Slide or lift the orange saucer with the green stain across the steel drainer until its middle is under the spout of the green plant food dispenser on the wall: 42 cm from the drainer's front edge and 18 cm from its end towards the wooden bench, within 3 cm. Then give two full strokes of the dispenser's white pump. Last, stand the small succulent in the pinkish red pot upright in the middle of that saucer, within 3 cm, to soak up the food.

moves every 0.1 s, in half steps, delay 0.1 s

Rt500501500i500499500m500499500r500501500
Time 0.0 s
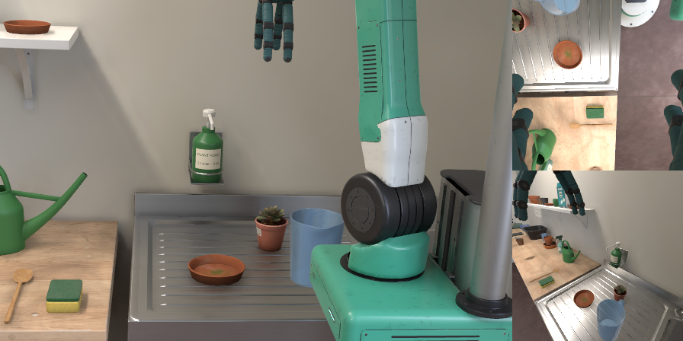C516 R509557658500600500512500401126t518426647i518574647m482574647r482426647e548511595

R495510502500502500500t500512500i500488500m500488500r500512500
R486528503501506498500
R474554507503512497500t500510499i500490499m500490499r500510499
R462574511505518493500t500506499i500490499m500490499r500510499
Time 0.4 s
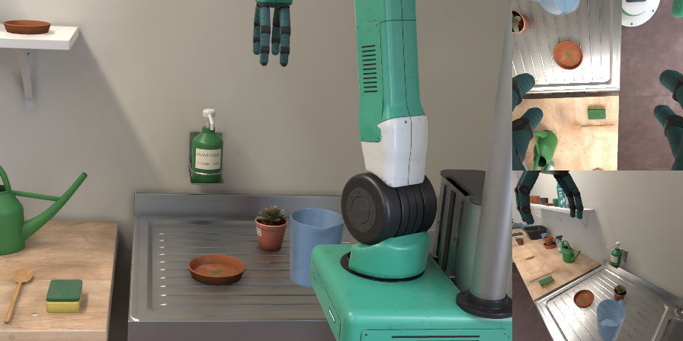C516 R508559658500600500510500400112t518436647i518564647m482564647r482436647e548511595

R454590512507522494500t500506500i500489500m500489500r500511500
R447600514507526492500t500506500i500488500m500488500r500512500
R447604514509528493500t500506500i500488500m500488500r500512500
R445604515509530493500t500507500i500488500m500488500r500512500
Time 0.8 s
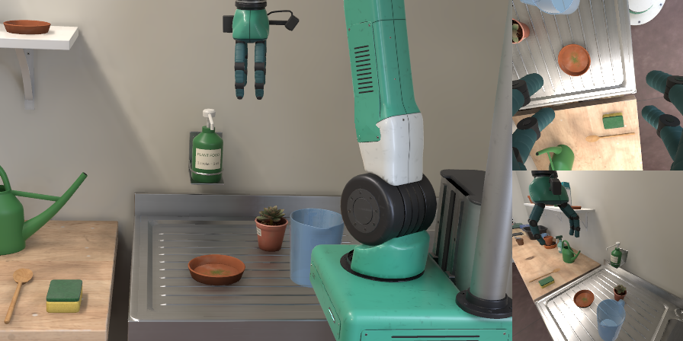C516 R498578661506600504493505400088t518445646i518549647m482549647r482451647e543512599

R447602514511530494500t500508500i500488500m500488500r500512500
R447604514511532494500t500509500i500488500m500488500r500512500
R449604515511532494500t500509500i500488500m500488500r500512500
R449606515513532494500t500509500i500488500m500488500r500512500
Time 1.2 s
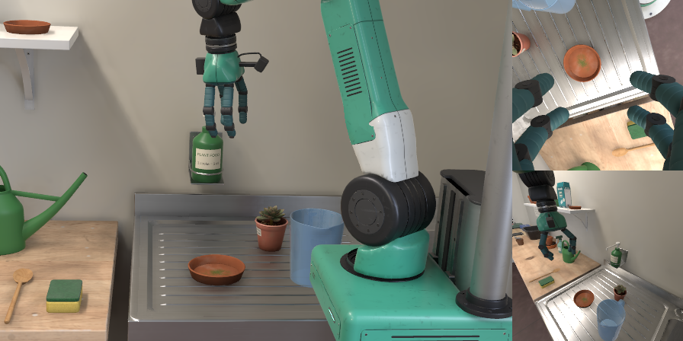C516 R488599664513599509473512405064t518455646i518535647m482535647r482465647e533516606

R451604515513532494500t500512500i500489500m500489500r500511500
R452604514515532495500t500512500i500495500m500495500r500505500
R453606516515532495500t500512500i500496500m500496500r500504500
R457608518515532495500t500502500
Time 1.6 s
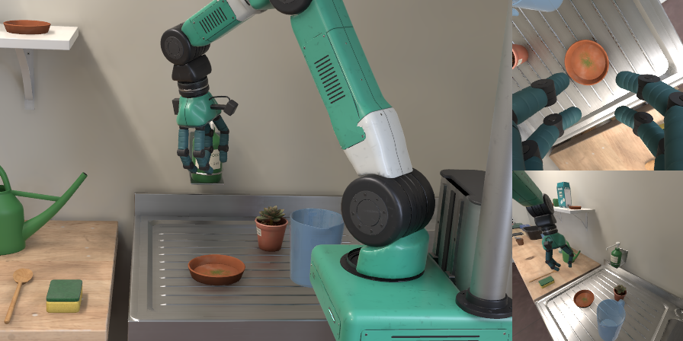C516 R478620667520597514453522414039t518470647i518524647m482524647r482476647e519523614

R459608518515530495500t500506498i500486496m500486496r500514496
R463610518516528498500t500505500i500499500m500499500r500501500
R468610517516528498500t500504501
R474612518516528498500t500500501i500504502m500504502r500496502
